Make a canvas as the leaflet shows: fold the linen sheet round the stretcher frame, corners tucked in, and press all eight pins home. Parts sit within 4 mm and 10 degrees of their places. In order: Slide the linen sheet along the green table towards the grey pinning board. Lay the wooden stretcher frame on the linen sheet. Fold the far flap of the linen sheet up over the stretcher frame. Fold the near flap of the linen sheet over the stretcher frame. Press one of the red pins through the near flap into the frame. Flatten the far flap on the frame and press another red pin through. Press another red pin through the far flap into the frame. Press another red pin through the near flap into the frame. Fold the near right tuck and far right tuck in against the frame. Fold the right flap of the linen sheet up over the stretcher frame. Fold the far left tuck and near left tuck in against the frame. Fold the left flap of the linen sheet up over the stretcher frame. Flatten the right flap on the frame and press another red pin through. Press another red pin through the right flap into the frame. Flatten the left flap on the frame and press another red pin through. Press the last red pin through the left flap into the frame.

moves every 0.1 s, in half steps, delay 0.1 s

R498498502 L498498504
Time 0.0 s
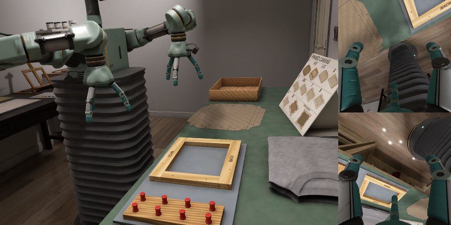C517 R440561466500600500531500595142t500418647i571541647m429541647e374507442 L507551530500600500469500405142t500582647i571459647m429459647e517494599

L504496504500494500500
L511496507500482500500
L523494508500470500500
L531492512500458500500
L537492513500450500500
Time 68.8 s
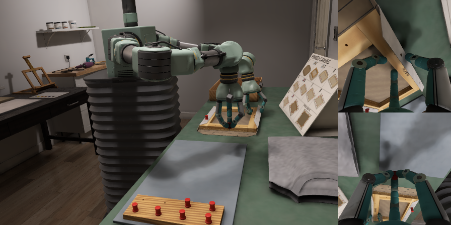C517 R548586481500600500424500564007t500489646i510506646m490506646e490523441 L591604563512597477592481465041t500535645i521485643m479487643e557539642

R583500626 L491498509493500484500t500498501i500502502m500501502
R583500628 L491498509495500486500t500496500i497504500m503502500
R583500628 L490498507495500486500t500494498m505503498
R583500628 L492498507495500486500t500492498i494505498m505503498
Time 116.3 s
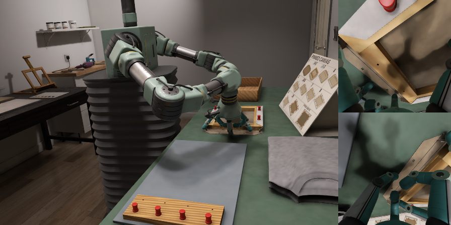C517 R554608512508596525528474592011t500502645i517510608m484510608e495554453 L555611535498600494534506594142t500609627i596444628m405445629e552548609

R503496516t500497502 Li497502502
R503490512
R503488510t500498502
R501486510t500499501
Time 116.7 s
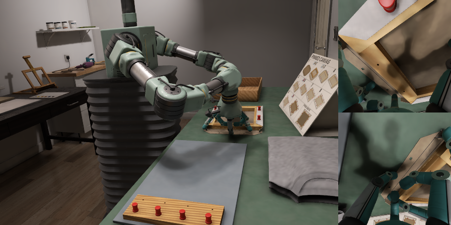C517 R554607513508597525528474592010t500499647i517510608m484510608e496554454 L555611535498600494534506594142t500609627i595445629m405445629e552548609

R501484512 Lt500496503
R503480512t500502499
R503480516t500503498 Li499502501
R505480516t500502499 Li500502501
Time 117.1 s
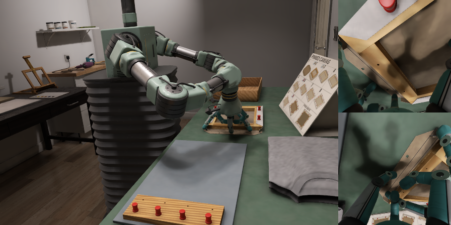C517 R554605515508596525528474592011t500498648i517510608m484510608e497554454 L555611535498600494534506594142t500610627i594445629m405445629e552548609

R505482518
R505484518
R505486520 Li499502501
R503488516
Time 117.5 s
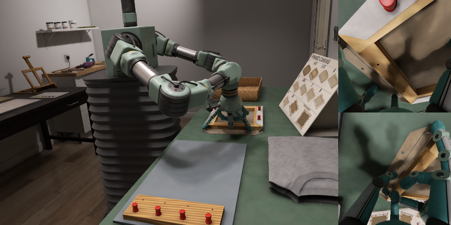C517 R555602517508596525528474592010t500500647i517510608m484510608e499553455 L555611535498600494534506594142t500610627i596445628m405445629e552548609

R498488496
R490490473 Lt500495503
R487504459
R487518459 Li499501501
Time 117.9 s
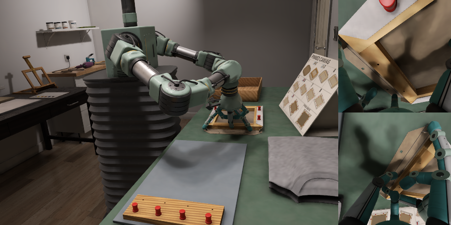C517 R555601516508597525528474592010t500500647i517510608m484510608e499552455 L555611535498600494534506594142t500610627i595445629m405445629e552548609

R490522473
hold
hold
Lt500495504
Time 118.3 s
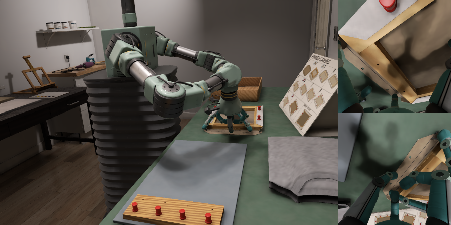C517 R553604511508596525528474592010t500500647i517510608m484510608e495552452 L555611535498600494534506594142t500610627i596445628m405445629e552548609

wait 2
R500508500 Lt500494504
R500518498
R498524498
R498524500
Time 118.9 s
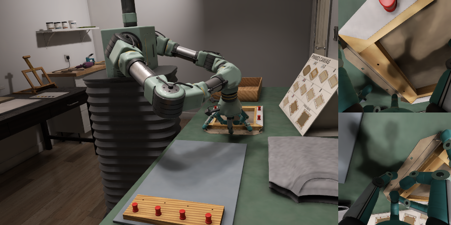C517 R553606511508597525528474592010t500500647i517510608m484510608e494553453 L555611535498600494534506594142t500609627i596445628m405445629e552548609

R501516508
R503508514
R505504520
R505502520t500497501 Li499501501
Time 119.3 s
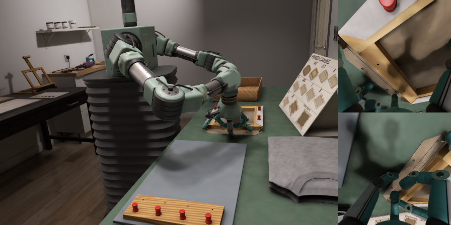C517 R554608511508596525528474592011t500502646i517510608m484510608e494554453 L555611535498600494534506594142t500609627i596445628m405445629e552548609

R505496516
R503490512t500496502 Lt500494504
R503488510
R503484510 Lt500493504
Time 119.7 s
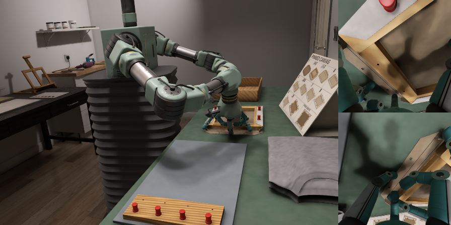C517 R554607513508597525528474592010t500499647i517510608m484510608e496554454 L555611535498600494534506594142t500609627i596445628m405445629e552548609

R503482510
R503480512t500502499
R503480514t500503499
R503482516t500502499 Lt500494504
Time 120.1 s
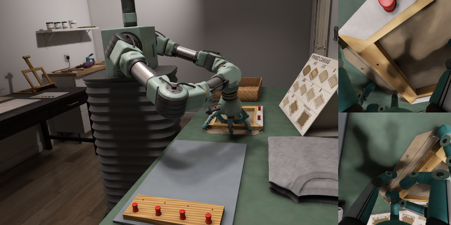C517 R554605515508597525528474592011t500498647i517510608m484510608e497554454 L555611535498600494534506594142t500609627i596444628m405445629e552548609

R505482518
R505484520
R505486520
R503488516
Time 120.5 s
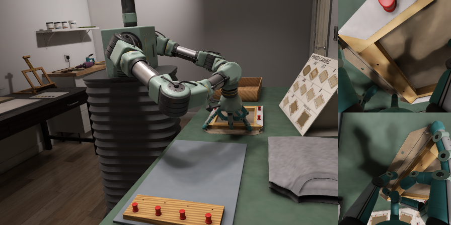C517 R555602517508597525528474592010t500500647i517510608m484510608e499553456 L555611535498600494534506594142t500609627i596444628m405445629e552548609

R498488494
R490490473
R487504459 Li499502502
R487518459
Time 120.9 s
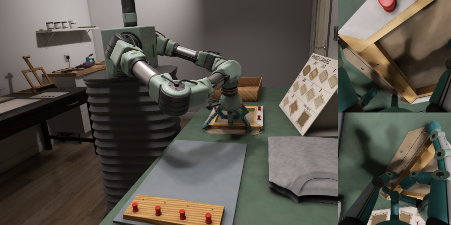C517 R555601516508597525528474592010t500500647i517510608m484510608e499552455 L555611535498600494534506594142t500609627i596444628m405445629e552548609

R490522473 Lt500494505
hold
Li497502503
hold
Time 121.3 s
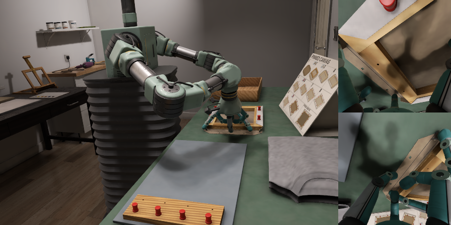C517 R553604511508596525528474592010t500500647i517510608m484510608e495552452 L555611535498600494533506594142t500610627i596445628m405445629e552548609

R500498502
Lt500493505i497502502
R500500502
R500512502
R500522502
R501524508 Lt500492505
